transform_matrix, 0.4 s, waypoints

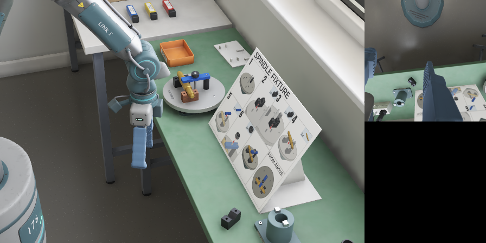R 428 164 241, 0 0 -100, 0 100 0, 90. Base. Camera 661 -996 1235, -9 78 -62, 99 12 0
matrix: -1.000 0.000 -0.001 0.428 0.000 1.000 0.002 0.164 0.001 0.002 -1.000 0.241; gripper: 0.090
base: 0.000 0.000 0.000

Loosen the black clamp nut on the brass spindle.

matrix: -1.000 0.000 -0.001 0.428 0.000 1.000 -0.001 0.165 0.001 -0.001 -1.000 0.240
base: -0.026 0.101 0.000
